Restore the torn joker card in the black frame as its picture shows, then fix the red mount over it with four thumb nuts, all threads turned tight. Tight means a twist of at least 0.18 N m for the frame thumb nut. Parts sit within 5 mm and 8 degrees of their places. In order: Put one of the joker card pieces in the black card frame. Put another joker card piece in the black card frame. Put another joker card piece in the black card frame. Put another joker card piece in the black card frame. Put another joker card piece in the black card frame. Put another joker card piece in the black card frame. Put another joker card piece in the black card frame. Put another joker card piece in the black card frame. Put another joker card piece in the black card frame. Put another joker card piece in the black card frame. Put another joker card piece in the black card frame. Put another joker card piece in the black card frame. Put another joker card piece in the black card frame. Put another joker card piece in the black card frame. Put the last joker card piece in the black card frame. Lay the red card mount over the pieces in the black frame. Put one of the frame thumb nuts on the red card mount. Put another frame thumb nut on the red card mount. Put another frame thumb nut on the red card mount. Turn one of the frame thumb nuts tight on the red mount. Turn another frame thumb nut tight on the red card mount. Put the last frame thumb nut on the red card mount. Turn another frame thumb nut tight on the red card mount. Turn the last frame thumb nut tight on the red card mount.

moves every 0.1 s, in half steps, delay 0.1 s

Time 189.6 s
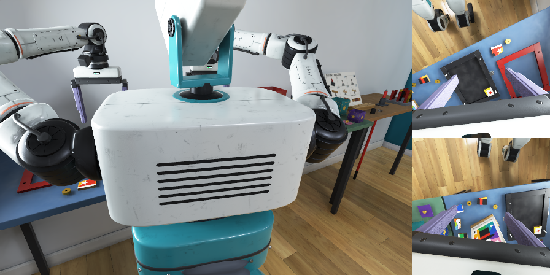C525 R501567459500600500402500479128e567511424 L416570428500600500402500479128e378514364

hold
R500492500 L500494500
R500480500 L500482500
R498472499 L500464500
R500472500 L500448500
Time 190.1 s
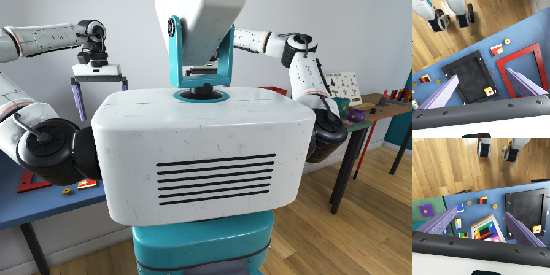C525 R501564459500600500402500479128e567511424 L416567428500600500402500479128e379514364

R500480500 L500450500
R500492500 L500464500
L500480500
hold
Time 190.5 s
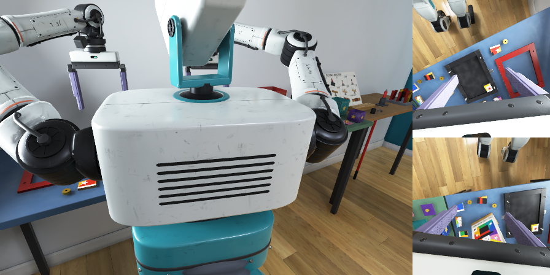C525 R501561458500600500402500479128e566509423 L416558428500600500402500479128e381510364

hold
hold
B500500496
B500500487
B500500475
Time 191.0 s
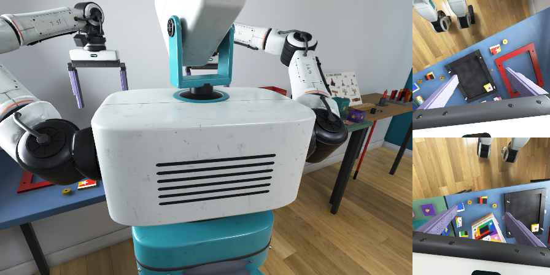C525 R502561458500600500402500479128e566509423 L416558429500600500402500479128e381510365

R503500499 L502500501 B500500463
B500500451
L504500502 B500500442
R504500502 B500500434
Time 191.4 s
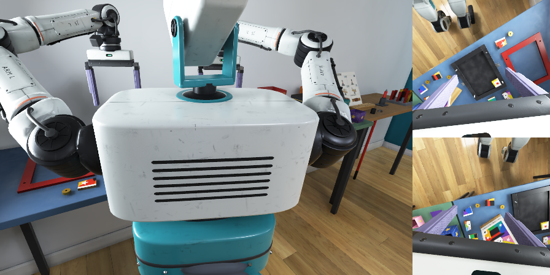C525 R515561458500600500401500490128e576509416 L427558437500600500401500490128e385510378

B500500429
B500500425
B500500425
B500500426
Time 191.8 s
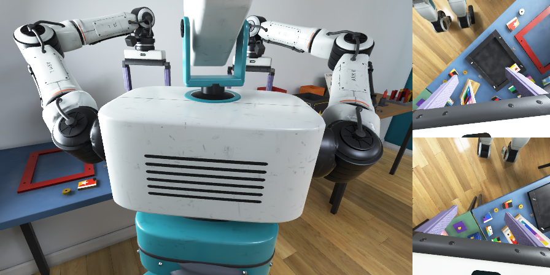C525 R542561452500600500401500511128e593509398 L452558451500600500401500511128e398510402

B500500429
B500500434
B500500442
B500500452
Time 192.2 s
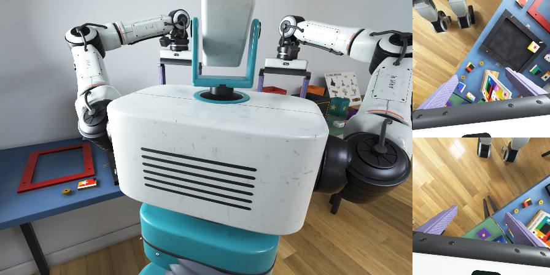C525 R568561440500600500405500532128e605509377 L479558459500600500405500532128e416510422

R498498500 L498500500 B500500463
B500500474
R498500500 B500500487
R496500503 L496500501 B504500497
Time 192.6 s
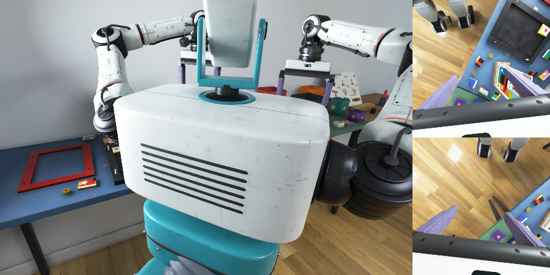C525 R580561432500600500410500543128e609509364 L494558461500600500410500543128e427510432

B514500501
R500502502 B528500501
B542500500
B552500500
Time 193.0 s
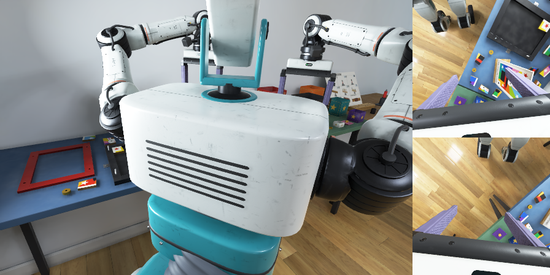C525 R582560436500600501410500544128e612509369 L496557465500600500410500544128e430510437

B558500500
B560500500
B559500500
B554500500
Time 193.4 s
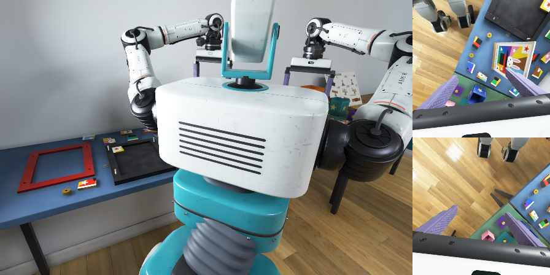C525 R593561459500600500410500544128e623509391 L507558488500600500410500544128e441510459

B546500500
B535500500
L499498496 B523500500
hold
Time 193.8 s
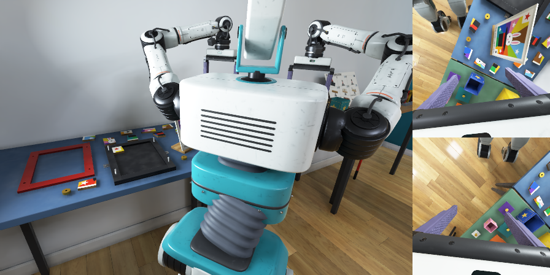C525 R603561478500600500410500544128e632509410 L517558507500600500410500544128e450510478

hold
B500500500
hold
B504500500
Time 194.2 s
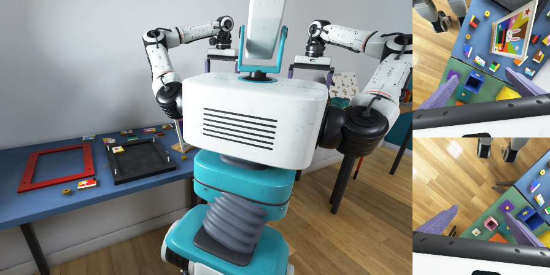C525 R603560479500600500410500544128e633509412 L517557508500600500410500544128e451510480

B505500500
B506500500
B506500500
B507500500
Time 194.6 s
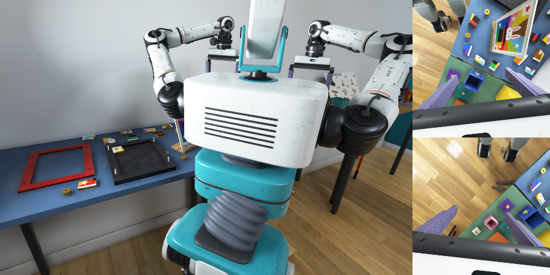C525 R604561481500600500410500544128e634509414 L518558510500600500410500544128e452510482

B508500500
B508500500
B508500500
B509500500
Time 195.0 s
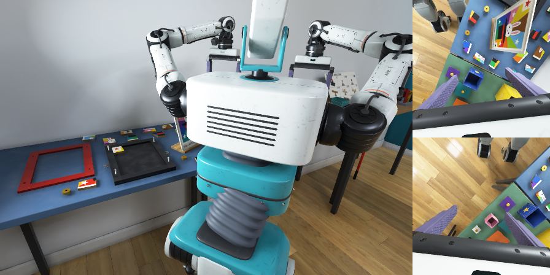C525 R606561484500600500410500544128e635509416 L520558513500600500410500544128e453510485

B510500500
B510500500
B510500500
B510500500
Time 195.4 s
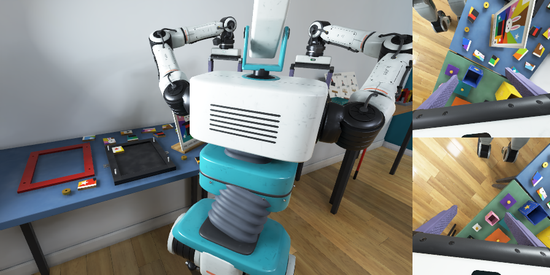C525 R608561488500600500410500544128e637509420 L522558517500600500410500544128e455510488

B511500500
B511500500
B511500500
B510500500
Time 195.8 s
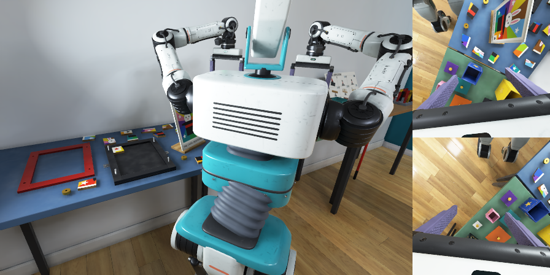C525 R610561492500600500410500544128e639509424 L524558521500600500410500544128e457510493

B510500500
B510500500
B510500500
B510500500
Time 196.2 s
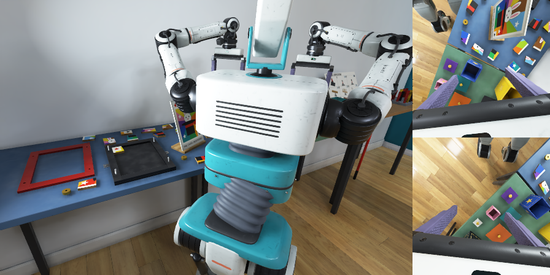C525 R612561496500600500410500544128e641509428 L525558525500600500410500544128e459510497

B509500500
B508500500
B507500500
B507500500
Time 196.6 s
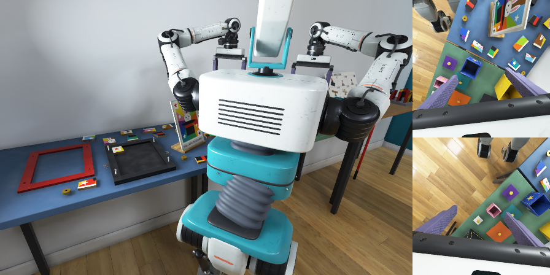C525 R613561500500600500410500544128e643509432 L527558529500600500410500544128e461510500

B507500500
B506500500
B505500500
B504500500
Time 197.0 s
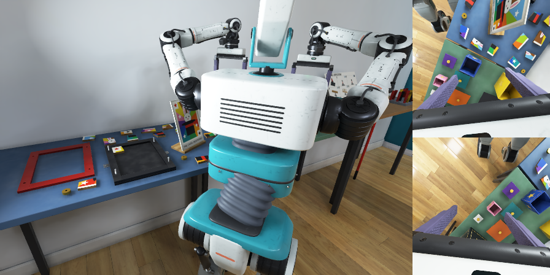C525 R615561502500600500410500544128e644509435 L529558531500600500410500544128e462510503

hold
B502500500
hold
hold
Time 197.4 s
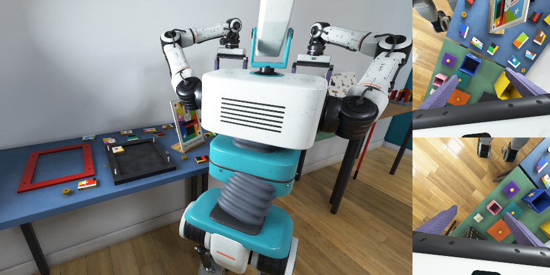C525 R615561503500600500410500544128e644509436 L529558532500600500410500544128e462510504

hold
hold
hold
hold
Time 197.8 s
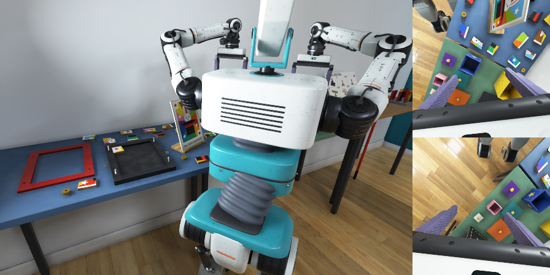C525 R615561503500600500410500544128e644509436 L529558533500600500410500544128e462510504

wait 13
L484508499500496500460
L461516498500492500460
L431528499500488500460
L406538497500484500500
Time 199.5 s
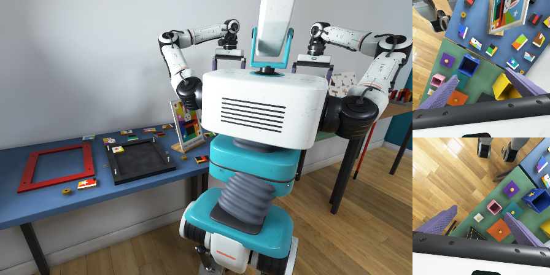C525 R615561503500600500410500544128e644509436 L525559532500600500409500541128e459512503

L392544496500480500469
L388546496498478500500e414552460
L388546496498478500500
L390546496500480502500
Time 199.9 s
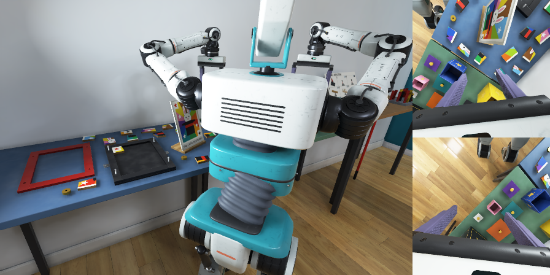C525 R615561503500600500410500544128e644509436 L503568532501600500404501527079e440523497

L390546496500480502500
L388546496498478502500
L388546496498478502500
L388546496500480502500
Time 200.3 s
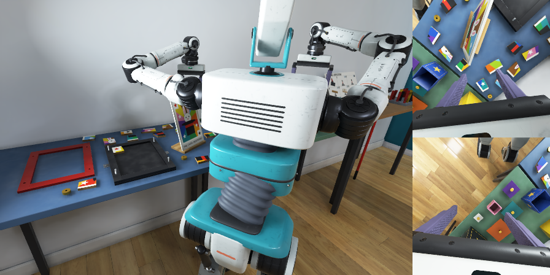C525 R615561503500600500410500544128e644509436 L479579531501600500401501512079e425538485

L388546496500480502500
L388546498500478502500
L390546498500478502500
L388546496498480502500
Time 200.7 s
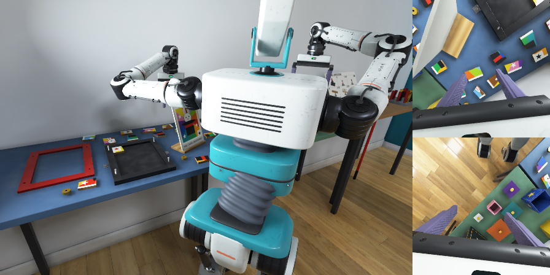C525 R615561503500600500410500544128e644509436 L454589530501600500400501496079e417552472

L388546496498480502500e483512446
L386546499500478502500e483490448
L386544499500478502500e486480454
L386544499500480502500e490482467
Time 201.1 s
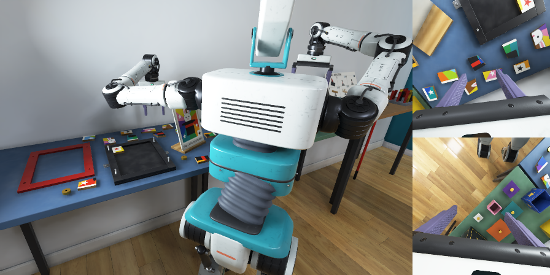C525 R615561503500600500410500544128e644509436 L430599529501600499402501480079e413556460

L389544500502480502500e494492479
L391544500502480502500e498500486
L398546499500480502500e500498500
L413546500501482504500e501502508
